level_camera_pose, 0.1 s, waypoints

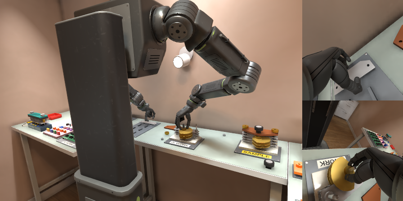R 145 346 911, 0 100 0, -100 0 -2, 22, tips 12 20 105, 21 55 106, 5 54 105, -9 36 47, -18 35 43. L -33 394 1219, 6 100 -5, -60 0 -80, 31, tips 13 -9 92, 13 -68 91, 5 -37 62, -8 -33 55, -18 -33 50. Base. Camera 425, -2 20 98, 100 8 0
R536587478500600500400500498022t500500500i500500500m500500500r500500500l500500500 L492599555506600495440500420031t500500500i500500500m500500500r500500500l500500500 B500500500

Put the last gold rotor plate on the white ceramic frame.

R538577478500600500400500498033t500495500i500508500m500507500r500500502l501499501 L491603555506600495441500420031t499500499i500499500l501500500
